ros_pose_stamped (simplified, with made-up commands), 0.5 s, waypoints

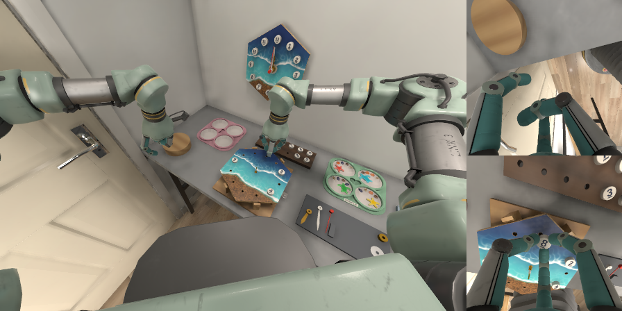R 504 -224 95, 0 0 -100, -83 -56 0, 17, tips 0 -17 146, 14 8 146, -15 8 146. L 520 176 151, 10 17 -98, -49 -85 -19, 46, tips 0 -29 102, 28 -16 147, -28 -16 147. Base. Camera 104 -12 559, 64 -10 -76, -15 -99 0
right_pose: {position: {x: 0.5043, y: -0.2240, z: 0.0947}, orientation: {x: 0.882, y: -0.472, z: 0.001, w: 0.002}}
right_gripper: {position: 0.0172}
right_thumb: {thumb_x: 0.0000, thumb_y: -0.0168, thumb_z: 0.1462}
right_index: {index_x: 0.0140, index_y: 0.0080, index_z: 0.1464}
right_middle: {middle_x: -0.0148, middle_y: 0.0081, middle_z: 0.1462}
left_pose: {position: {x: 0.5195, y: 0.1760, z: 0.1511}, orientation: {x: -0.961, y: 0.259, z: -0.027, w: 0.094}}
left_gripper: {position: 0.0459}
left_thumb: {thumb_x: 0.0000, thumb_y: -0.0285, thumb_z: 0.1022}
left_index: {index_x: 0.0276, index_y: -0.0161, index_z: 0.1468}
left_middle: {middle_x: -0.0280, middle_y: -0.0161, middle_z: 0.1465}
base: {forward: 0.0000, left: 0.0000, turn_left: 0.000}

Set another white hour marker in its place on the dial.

right_pose: {position: {x: 0.4497, y: -0.0660, z: 0.0981}, orientation: {x: 0.906, y: -0.423, z: 0.002, w: 0.001}}
right_gripper: {position: 0.0026}
right_thumb: {thumb_x: 0.0000, thumb_y: -0.0071, thumb_z: 0.1416}
right_index: {index_x: 0.0001, index_y: 0.0000, index_z: 0.1382}
right_middle: {middle_x: -0.0017, middle_y: 0.0003, middle_z: 0.1387}
left_pose: {position: {x: 0.5195, y: 0.1768, z: 0.1508}, orientation: {x: -0.961, y: 0.259, z: -0.027, w: 0.093}}
left_thumb: {thumb_x: 0.0000, thumb_y: -0.0283, thumb_z: 0.1018}
left_index: {index_x: 0.0275, index_y: -0.0165, index_z: 0.1467}
left_middle: {middle_x: -0.0279, middle_y: -0.0169, middle_z: 0.1468}
base: {forward: -0.0001, left: 0.0000, turn_left: -0.001}
